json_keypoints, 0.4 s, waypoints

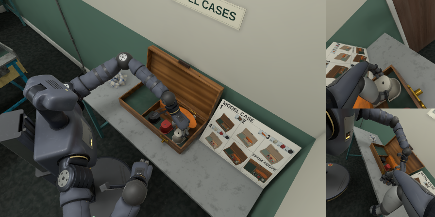R 310 -280 271, 0 0 -100, 34 94 0, 76, tips 15 1 125, 21 92 126, 4 93 126, -12 93 122, -27 92 108. L 577 -50 118, 0 0 -100, -47 89 0, 42, tips 16 -18 124, 24 -75 125, 6 -75 125, -10 -43 56, -22 -42 51. Base. Camera 321 -561 1122, 18 56 -81, 95 -30 0
{"right": {"points": [309.9, -280.5, 390.6, 293.2, -325.4, 270.6, 325.9, -235.0, 270.7], "thumb": [15.2, 1.3, 124.6], "index": [20.9, 92.4, 125.5], "middle": [4.4, 92.6, 125.6], "ring": [-12.4, 93.4, 121.9], "little": [-27.1, 92.3, 108.1]}, "left": {"points": [577.4, -50.1, 238.3, 562.7, -22.5, 118.3, 591.5, -77.3, 118.2], "thumb": [16.3, -18.3, 124.4], "index": [24.2, -75.1, 125.3], "middle": [6.5, -75.3, 124.9], "ring": [-10.0, -43.1, 55.7], "little": [-21.7, -41.7, 51.2]}, "base": [0.0, 0.0, 0.000]}

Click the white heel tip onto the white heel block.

{"right": {"points": [309.8, -280.3, 390.8, 293.1, -325.2, 270.7, 325.8, -234.8, 270.9], "thumb": [15.4, 0.9, 124.9], "index": [21.0, 92.3, 125.5], "middle": [4.4, 92.4, 125.6], "ring": [-12.5, 93.2, 121.9], "little": [-27.5, 94.0, 108.2]}, "left": {"points": [577.7, -47.9, 231.8, 567.5, -27.1, 111.7, 588.4, -69.1, 111.8], "thumb": [16.4, -37.9, 120.4], "index": [22.5, -66.8, 123.7], "middle": [6.2, -65.2, 122.2], "ring": [-10.1, -43.4, 55.5], "little": [-21.4, -41.7, 51.2]}}
